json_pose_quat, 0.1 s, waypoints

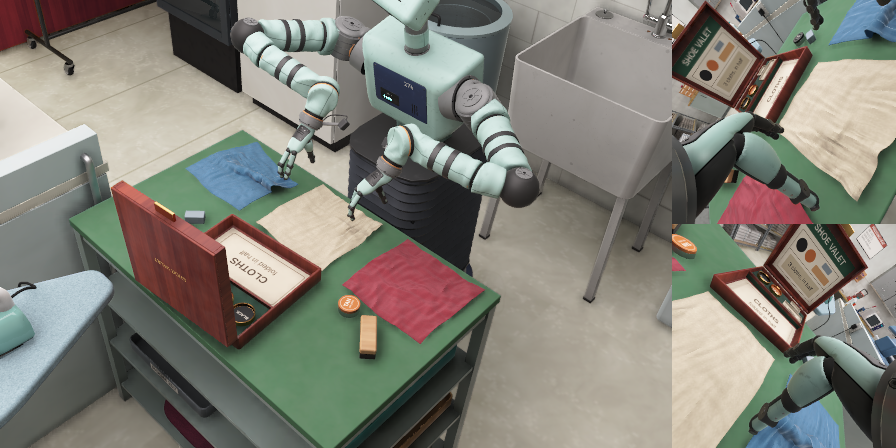R 470 -44 930, 0 0 -100, 100 -1 0, 81, tips 13 -10 103, 18 89 104, 3 90 105. L 436 172 906, -6 3 -100, -96 27 7, 81, tips 13 11 103, 18 -89 104, 4 -89 105. Base. Camera 1519 1047 2100, -55 -50 -67, -70 72 4
{"right": {"position": [0.470, -0.044, 0.930], "rotation": [0.001, 0.712, 0.702, -0.002], "gripper": 0.081, "thumb": [0.013, -0.010, 0.103], "index": [0.018, 0.089, 0.104], "middle": [0.003, 0.090, 0.105]}, "left": {"position": [0.436, 0.172, 0.906], "rotation": [0.014, 0.605, -0.796, -0.032], "gripper": 0.081, "thumb": [0.013, 0.011, 0.103], "index": [0.018, -0.089, 0.104], "middle": [0.004, -0.089, 0.105]}, "base": [0.000, 0.000, 0.000]}

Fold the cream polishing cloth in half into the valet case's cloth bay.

{"right": {"position": [0.470, -0.044, 0.925], "rotation": [0.000, 0.712, 0.702, -0.001]}, "left": {"position": [0.472, 0.157, 0.925], "rotation": [0.000, 0.698, -0.716, -0.003], "thumb": [0.013, 0.010, 0.103]}}
